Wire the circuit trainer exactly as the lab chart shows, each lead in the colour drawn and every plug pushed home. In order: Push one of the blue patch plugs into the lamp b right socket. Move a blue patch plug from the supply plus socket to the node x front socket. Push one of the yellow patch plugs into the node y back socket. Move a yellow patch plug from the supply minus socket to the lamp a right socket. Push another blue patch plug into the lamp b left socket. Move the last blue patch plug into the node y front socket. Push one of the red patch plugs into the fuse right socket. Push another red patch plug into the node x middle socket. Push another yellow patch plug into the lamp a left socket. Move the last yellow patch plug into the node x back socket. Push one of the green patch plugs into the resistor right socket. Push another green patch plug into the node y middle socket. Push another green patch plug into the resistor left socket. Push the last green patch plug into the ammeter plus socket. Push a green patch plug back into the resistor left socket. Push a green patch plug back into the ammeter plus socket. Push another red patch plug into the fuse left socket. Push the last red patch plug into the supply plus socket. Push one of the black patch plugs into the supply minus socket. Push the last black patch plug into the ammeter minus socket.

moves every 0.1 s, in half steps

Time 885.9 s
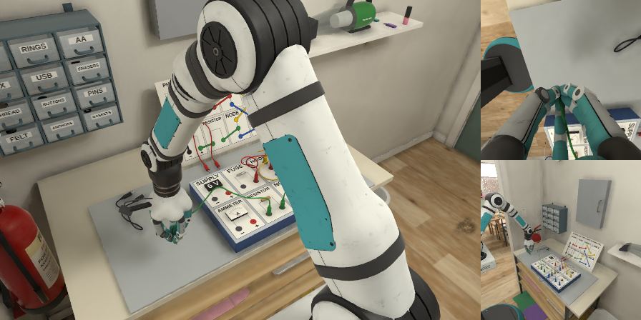C539 R461680396498600497550503586001t500489649i511495648m505505646r495505646l489495648e506539349

R529400508502518499500t500526482
R537404513501520498500t500526480
R548410518499522498500
R560416523499522498500
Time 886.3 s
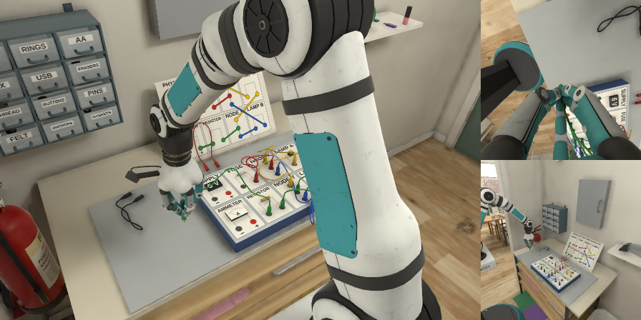C539 R468660399498600498562502578001t500492647i512497648m505507647r495507647l489496648e517530340

R570424528499524498500
R574430529499526498500
R577432531499526498500
R579432530501526498500
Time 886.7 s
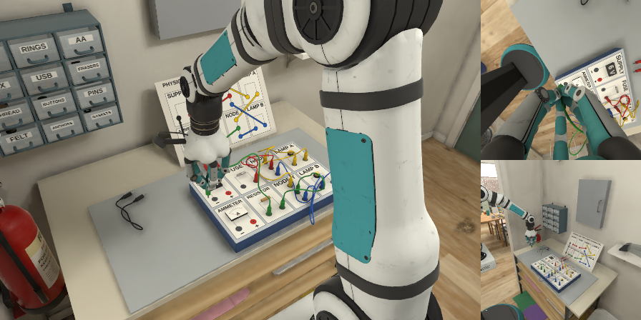C539 R485642406499600498577502563001t500492647i512497648m505508647r495507647l489496648e527525334

R579434530501524498500
R579440532501524498500
R584458535501524498500
R582488533500522500500
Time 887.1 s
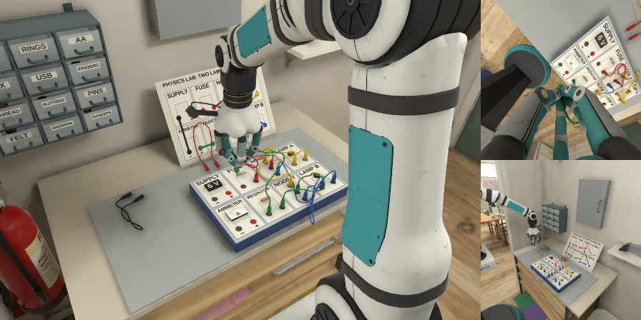C539 R503632413499600500587501548001t500492647i512497648m505508647r495507647l489497648e534522329

R566538527500520500500
R545578521501518498500
R528598513501514498500
R516602506502512499500
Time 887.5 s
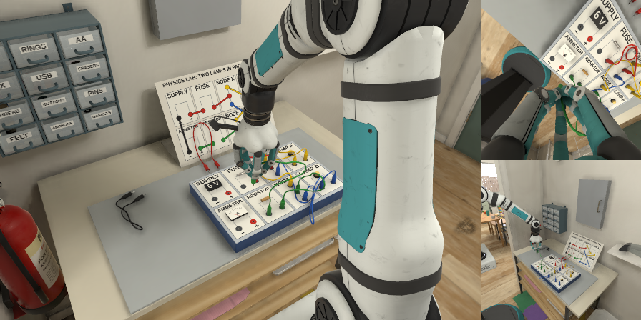C539 R511649417500600499593501537001t500492647i512497648m505508647r495507647l489497648e535525337

R511600501
R506594500
R503582497
R501568498
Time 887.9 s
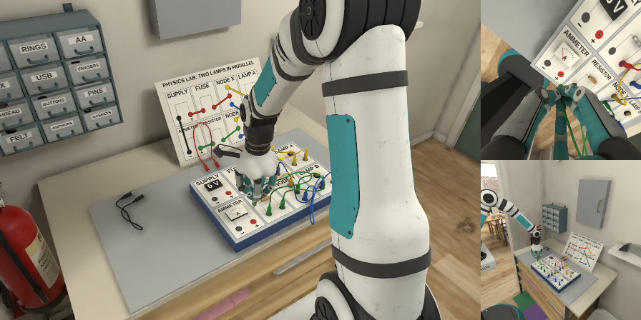C539 R512668417500600500593500536001t500492647i512497648m505508647r495507647l489497648e532531349

R501550498
R501534498
R501516498
hold
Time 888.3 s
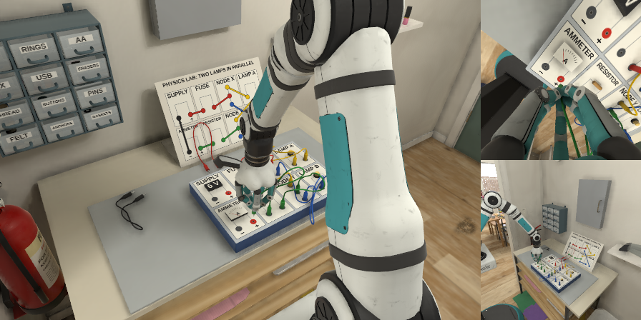C539 R512675417500600500593500536001t500492647i512497648m505508647r495507647l489497648e530534354

hold
hold
hold
R498504501
R494510502
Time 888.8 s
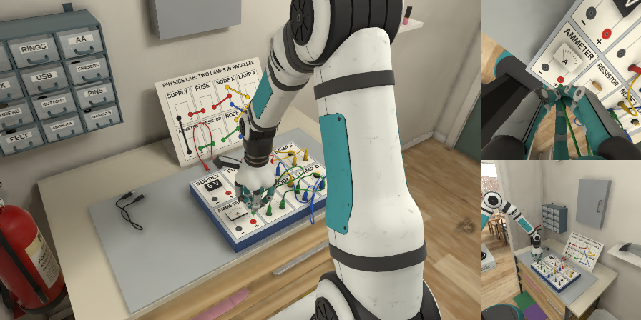C539 R512675418500600500593500536001t500492647i512497648m505508647r495507647l489497648e530534355

R494516502
R496516501
R500512500
hold
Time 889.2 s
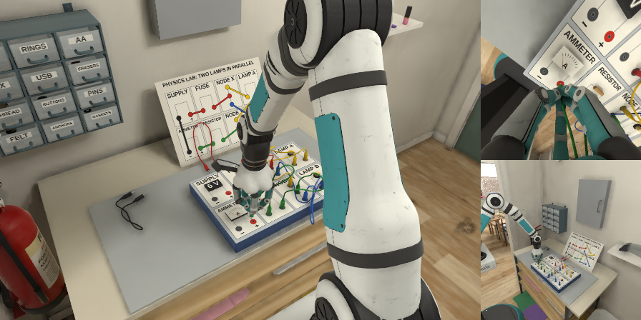C539 R511678418500600500593500536001t500492647i512497648m505508647r495507647l489497648e529536357

hold
hold
R503502497
R506504498
R506506498
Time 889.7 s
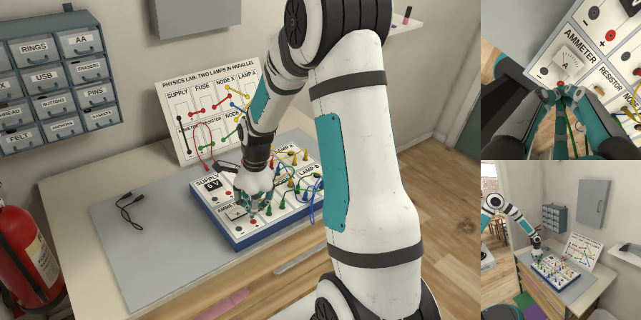C539 R511679418500600500593500536001t500492647i512497648m505508647r495507647l489497648e529536357

R506504498
hold
R503502497
R503502497
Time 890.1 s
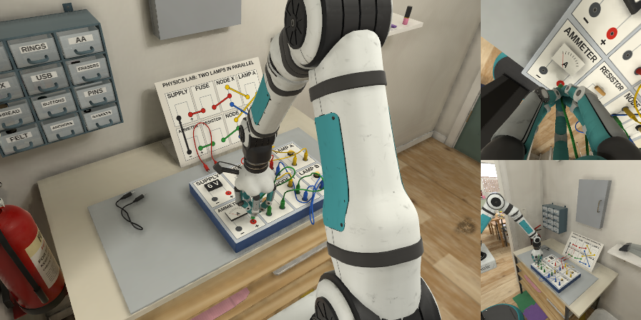C539 R512680418500600500593500536001t500492647i512497648m505508647r495507647l489497648e529536358

R504502499
R504502499
R502502499
hold
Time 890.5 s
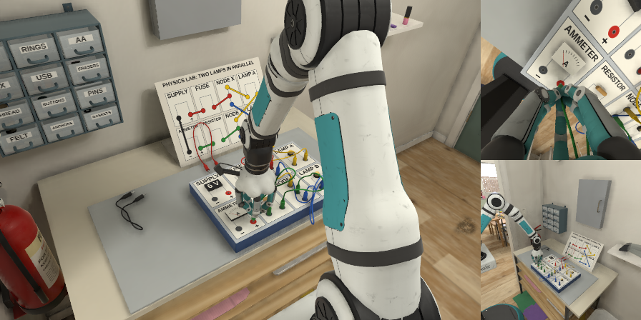C539 R512681418500600500593500536001t500492647i512497648m505508647r495507647l489497648e529537358

R499500498
hold
R501502498
R501502498
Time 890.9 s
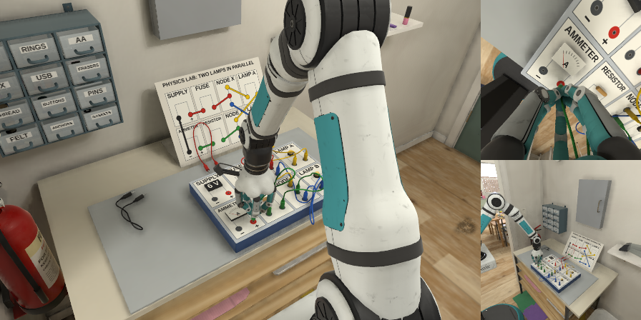C539 R512681418500600500593500536001t500492647i512497648m505508647r495507647l489497648e529537358

hold
hold
R502502499
R502508499
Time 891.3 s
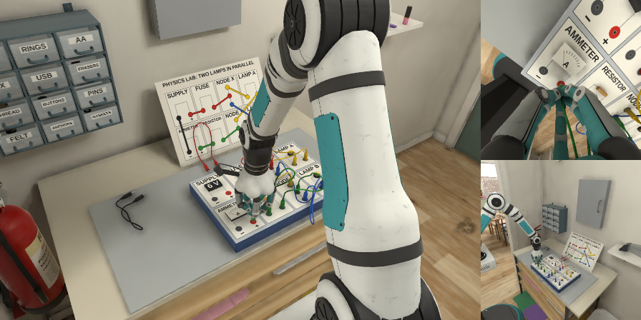C539 R512681417500600500593500536001t500492647i512497648m505508647r495507647l489497648e529537359

R501514498
R501514498t500503497
R501512498t500504496
R501514498t500507494
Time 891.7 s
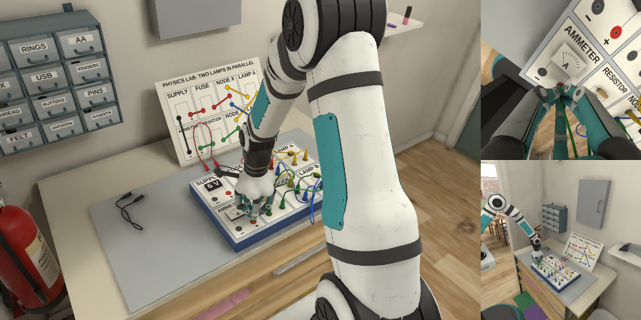C539 R512683418500600501593500536001t500489648i511495648m505506646r495505646l489495648e528538360

R501516498t500513492m497489494
R499518498t500517490r505489493
R499518498t500521489m497489494r505488493
R500520494
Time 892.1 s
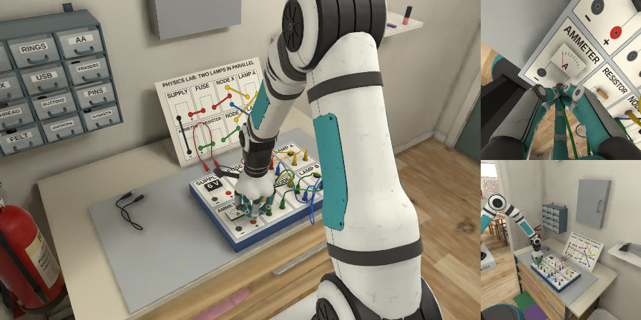C539 R512683418499600501593500536001t500489647i511495648m505505646r495505646l489495648e528538360

hold
R504522493t500506497
Rt500509495
R504520499t500512492
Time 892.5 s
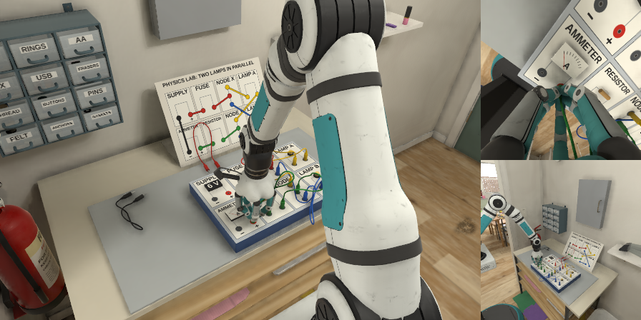C539 R512684417499600501593500536001t500489648i511496649m505506646r495506646l488495648e528539361

R502516499t500516490
R499518498t500520487
R499520496t500522486
hold
hold
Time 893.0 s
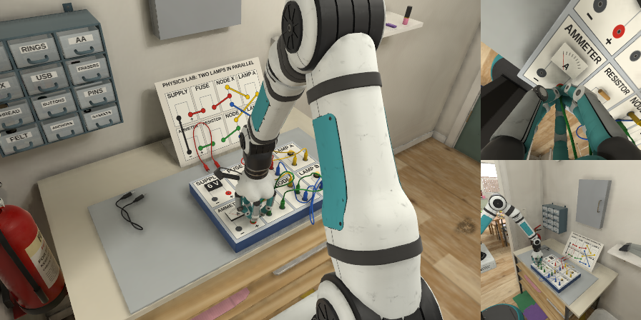C539 R512684418499600501593500536001t500490647i512496649m505506646r495506646l488495648e528539361

hold
Rt500489499i508498501m505506501r495506501l492498500
R501520498
Rt500489499m505506501r495506501l492498500
Rt500488498i508497500m504507500r495506500l492498500
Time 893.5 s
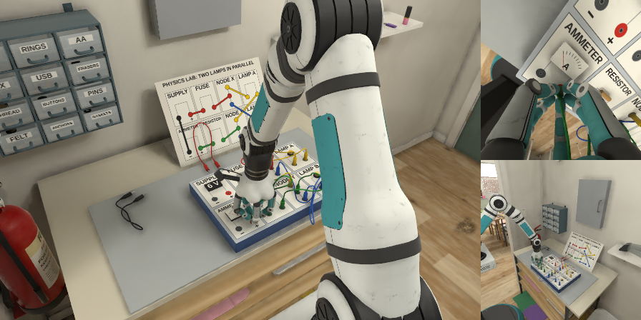C539 R512686418500600500593500536012t500481646i518494649m509511647r494506643l482494648e528539361

Rt500493500i508497500m504507500r496507500l495499499
Rt500497502i507498499m504507500r496507500
R501498498500500500500i502499498m504506500r494509502
Ri499500498r495507503
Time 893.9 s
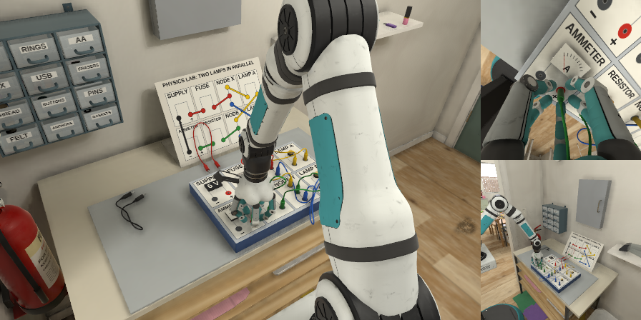C539 R512687417500600500593500536029t500475647i525492648m513518646r488516645l477493647e528540362

Rt500501500
Rr499501501
hold
hold
R501476498
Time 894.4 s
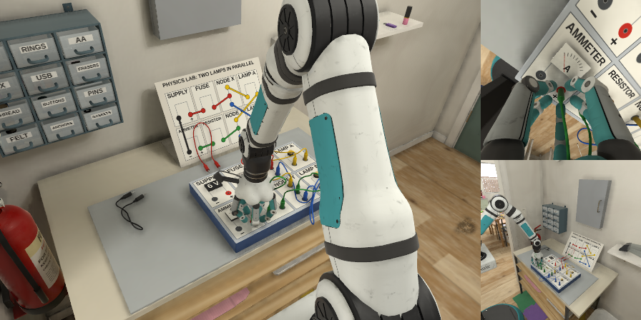C539 R512687417500600500593500536033t500476647i523492647m514520646r485520647l477493647e528540362

R497456497500502500500
R481444493500508500500
R462444490500514500500
R448448485500518500500
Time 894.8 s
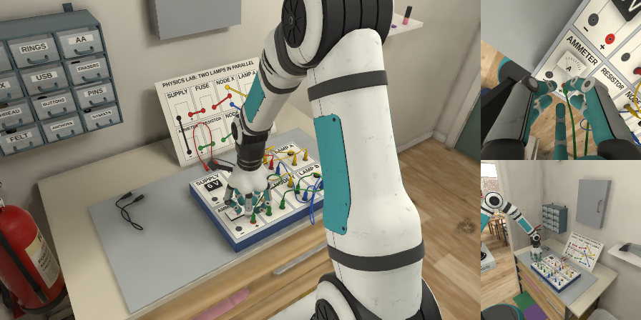C539 R508677416500600500595500530033t500476647i523492647m514520646r485520647l477493647e528535355

R444454484500520500500
R450448485500520500500
R459440488500518500500
R471440492499514502500
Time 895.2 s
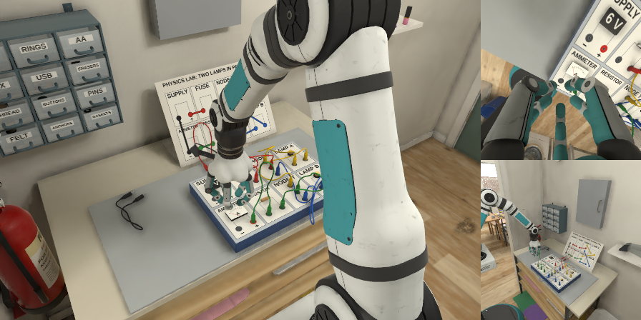C539 R496664413500600501599500515033t500476647i523492647m514520646r485519647l477493647e526530347

R481450493499510502500
R491472496
R498490499
hold
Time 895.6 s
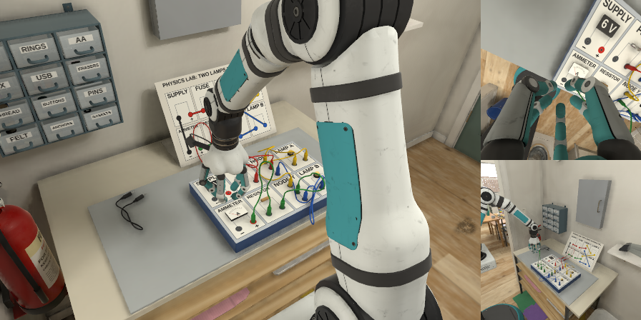C539 R494659412500600500599500512033t500476647i523492647m514520646r485520647l477493647e526529343

hold
hold
hold
hold
R487496512500490500500t500500493i562480500m501501487r500502486l437479500
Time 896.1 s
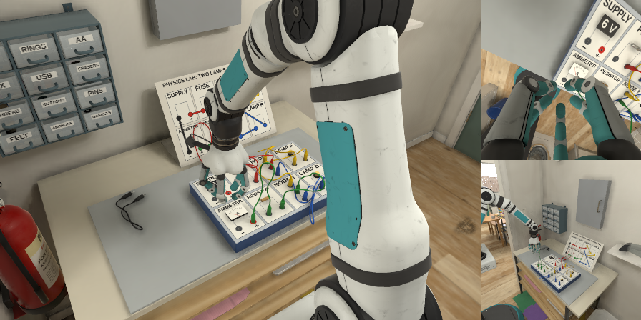C539 R494659413499600500599501513033t500476647i524492647m514520646r485519646l476492647e526528343

R469492523500480500500t500498487i584473487l415472487
R462490529500476500500
R462490529500478500500i540487481r498502496l460487480
R464492529500478500500i515495489m501501499l486496489
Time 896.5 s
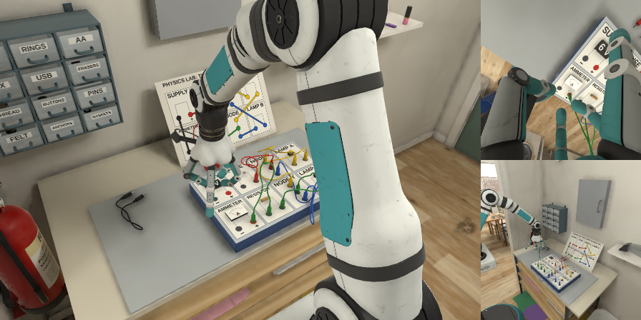C539 R485657419500600500596500529035t500474634i606466635m515521633r485521632l394466636e523531347

R466492526500478500500t500501498i508497493l493498494
R480494516500486500500t500500499i506498495l494498494
R495496504
Rt500499500
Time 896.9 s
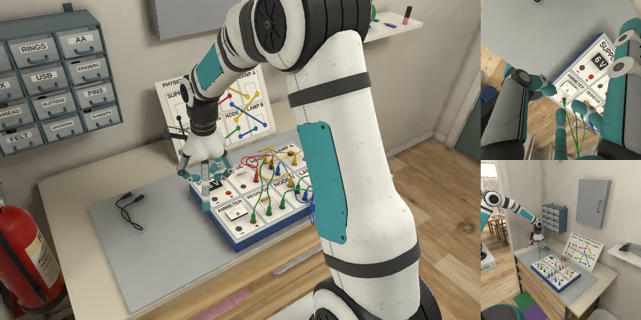C539 R481656422500600499593500537036t500474633i612463630m515521633r485521632l388464630e520533350

R504498499502500501500
Rl499500500
R502498499i502500498l500500501
Ri506498494l502501501
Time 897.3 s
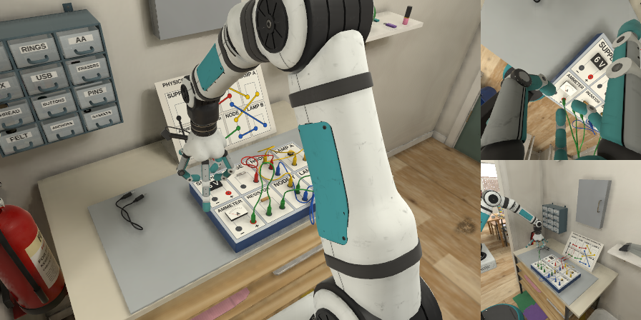C539 R481656422500600500593500537036t500474633i611464631m515521633r485521632l387463629e520533349

Ri498501502l508502507
Ri486505511l516505512
Rl516505511
Ri484505512l517506511
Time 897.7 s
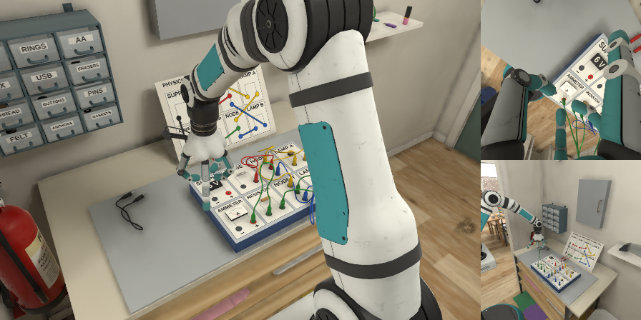C539 R481656422500600500593500537036t500474633i601468639m515521633r485521632l402468640e520533349

Ri483505510l517506509
Ri482505509l518506508
Ri482506508l518506507
Ri481506507l519506506
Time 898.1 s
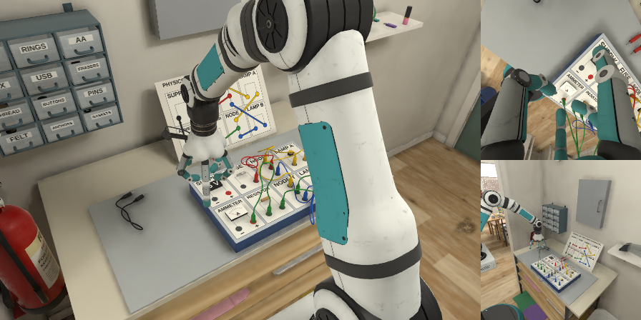C539 R481656422500600500593500537036t500474633i581474650m515521633r485521632l422475650e520533349

Ri481506505l519506504
Ri481506504l519506503
Ri484505502l519506502
Ri487505501l517505500
